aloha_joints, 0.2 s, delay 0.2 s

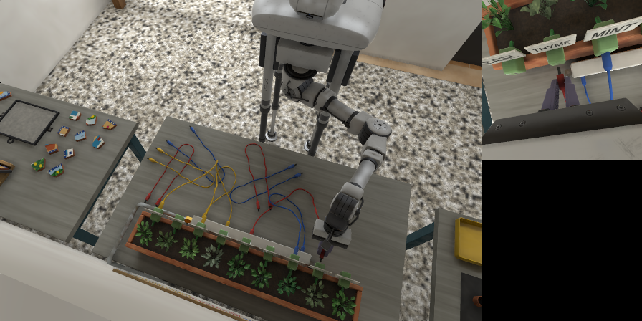R joints -69 93 76 86 96 80 -18, 838 254 135, 42 2 -91, 1 -100 -1, 13. Torso joints 603. Base. Camera 1095 82 1169, -43 -18 -89, -33 94 -3
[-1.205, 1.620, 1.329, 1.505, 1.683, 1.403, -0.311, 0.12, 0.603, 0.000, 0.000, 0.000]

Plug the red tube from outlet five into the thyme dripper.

[-1.143, 1.627, 1.338, 1.416, 1.688, 1.392, -0.284, 0.00, 0.603, 0.000, 0.000, 0.000]
